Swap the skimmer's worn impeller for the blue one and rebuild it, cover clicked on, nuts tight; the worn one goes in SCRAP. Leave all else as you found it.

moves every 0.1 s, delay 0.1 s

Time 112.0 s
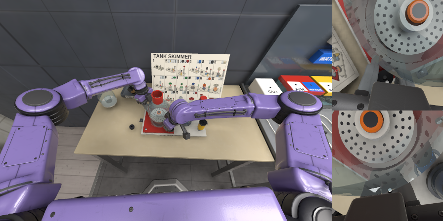C554 R501640324479595523574500568031e593570302 L477641353524595480438500422032e413566301 E497554

R531501469e532500481 L464500525e496508498
R524501485e525502483 L473500509e486504495
R501501513e502503498 L500500486e484497494
R479500534e477502515 L525500470e490494496
R469500530 L536500476
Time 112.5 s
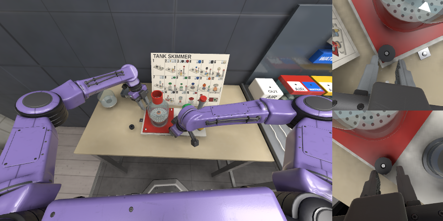C554 R506641320478595521573501568032e599570298 L471640356525595482439501421033e410567299 E497554

R476500515 L527501489
R499499487 L500501513
R522500466e521500487 L475500529
R531500469 L464500525
R524501485 L473500509
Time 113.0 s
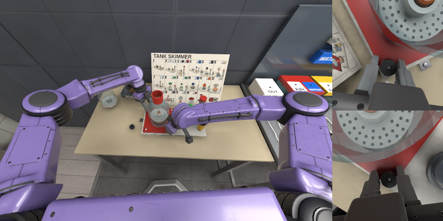C554 R507641318480595524574499567030e599570298 L470641358524595480438499422031e413568301 E497554

R502501512 L499500487
R481501530 L523500472
R472500528e470501519 L533500478e503498501
R478500514e476502514 L525501490
R498499489e499500501 L502501511
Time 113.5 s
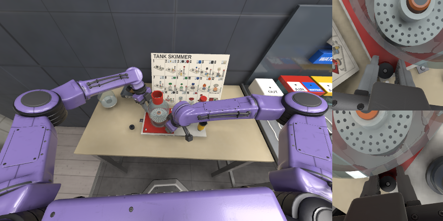C554 R501641324479595522574500568030e594570301 L477641353525595481438500421031e411567300 E497554

R517499472e517500490 L480500525
R525500474 L471500521
R520500489 L477499507
R503501511 L498499489
R485500526 L519500477
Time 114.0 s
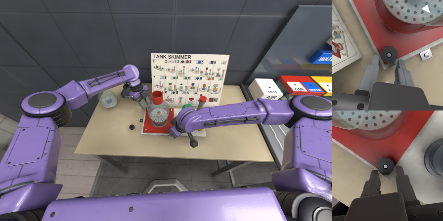C554 R508642318479595522573501568031e601570297 L469642358525595481438500421032e410568300 E497554

R477500524 L528500481
R481500511 L522501492
R498499491e498501501 L502501509
R514500476e515502491 L483501521
R521500478e523502486 L475500518
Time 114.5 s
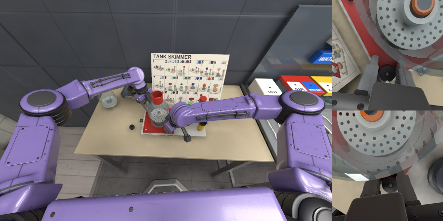C554 R505641320480595524574499567031e596569300 L472641357524595480438499422031e413567301 E497554

R518500490 L480499506
R503500509 L499500489
R486500524 L517500478
R478500523 L525501482
R481500511 L520501494
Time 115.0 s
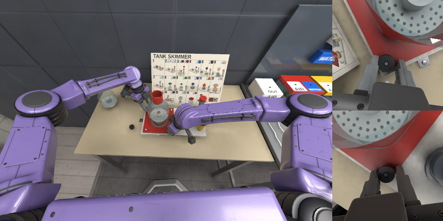C554 R504642323479595521573501568030e596569300 L474641354525595482439501421031e410566300 E497554

R497500491e498502501 L502501509e511507504
R514500475e516502491 L482500521e506509502
R522500477e523502486 L475499517500495500500e494504498
R520500489 L478499506501488500500e481499493
R505500503499494500500 L493499496501482500500e480493492
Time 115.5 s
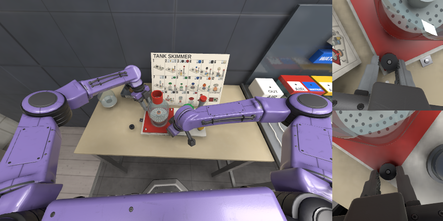C554 R507642318479595523574500568030e600570298 L469642358525595481443499418031e410568300 E497554

R491500510500487500500 L509500492501479500500e486493494
R488500510500486500500 L514500494500484500500e495493497
hold
hold
R499500500
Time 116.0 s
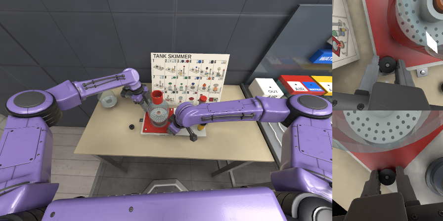C554 R505641321476595519564500577030e599570298 L472641356528595488460500408031e407566298 E497554

hold
hold
L501500500
hold
L501500500
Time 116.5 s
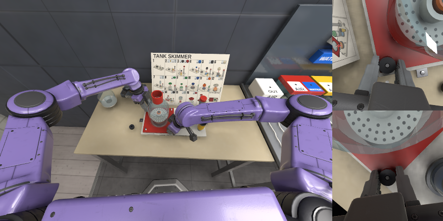C554 R505641321476595519564500577030e599570298 L473641356529595487460500408031e407566299 E497554

hold
hold
R500500500500500500470 L501500500500500500470
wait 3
R500500500500502499500 L500499500500502500500
R500500500500507499500 L500499499500507500500
